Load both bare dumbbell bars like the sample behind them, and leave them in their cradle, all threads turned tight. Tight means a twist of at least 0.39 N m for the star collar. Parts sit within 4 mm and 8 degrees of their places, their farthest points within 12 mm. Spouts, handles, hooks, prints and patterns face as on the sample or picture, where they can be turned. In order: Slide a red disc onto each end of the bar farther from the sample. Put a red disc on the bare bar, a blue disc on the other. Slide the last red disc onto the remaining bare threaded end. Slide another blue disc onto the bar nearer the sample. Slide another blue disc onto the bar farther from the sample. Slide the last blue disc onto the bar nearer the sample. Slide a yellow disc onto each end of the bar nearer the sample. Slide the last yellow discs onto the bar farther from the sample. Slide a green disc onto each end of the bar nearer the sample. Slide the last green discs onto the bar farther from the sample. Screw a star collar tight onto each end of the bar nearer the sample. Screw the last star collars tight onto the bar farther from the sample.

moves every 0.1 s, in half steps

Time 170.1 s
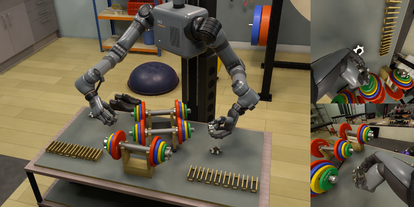C532 R435717570564577507497512401036t516519623i526569624m506574624r486543556e436675674 L552715536404500474495402519036t516479623i526425624m506430624r486458557e599694646

R492498510500502500500 L487498500500502500500 B500500509
R489498511500504500500 L485500499500502500500 B500500509
R487500512 L483500500500504500500 B500500510
R484498513500504500500 L481498499500504500500 B500500511
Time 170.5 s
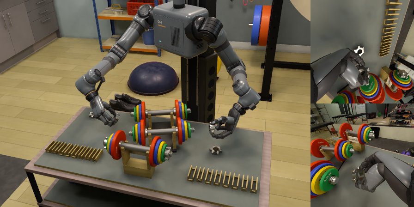C532 R436717569564577507497512401036t516519623i526569624m506574624r486543556e435676673 L553715536404500473495402519036t516479623i526425624m506430624r486458557e600694646

R484498515 L480498497500504500500 B500500513
R483500517500504500500 L478498496498504499500 B500500514
R482500519500504500500 L475500497500506500500 B500500514
R480498520500506500500 L473498498500506500500 B500500515
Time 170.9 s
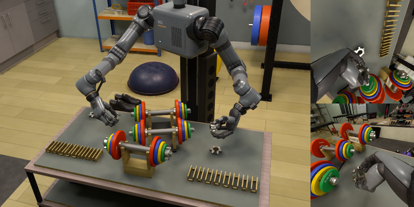C532 R437717569564577508498512401036t516519623i526569624m506574624r486543556e434678673 L554715536404500472495402519036t516479623i526425624m506430624r486458557e601695646

R477498521501506498500 L471498498500506500500 B500500516
R475498521501506498500t503536488 L469498497500506500500 B500500517
R475498521500506500500 L470500495500506500500 B500500517
R474500524500506500500 L468500494500506500500 B500500518
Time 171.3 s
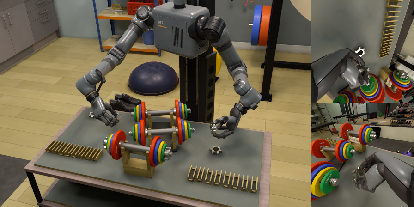C532 R437717568564576508499512401036t515519623i526569624m506574624r486543556e433679673 L555715536404500472494402519036t516479623i526425624m506430624r486458557e602696646

R473498526500506500500 L465498495500506500500 B500500519
R473500526500506500500 L465498497500506500500 B500500520
R470498527500508500500 L463500497500508500500 B500500521
R470498527500508500500 L462500494500508500500 B500500522
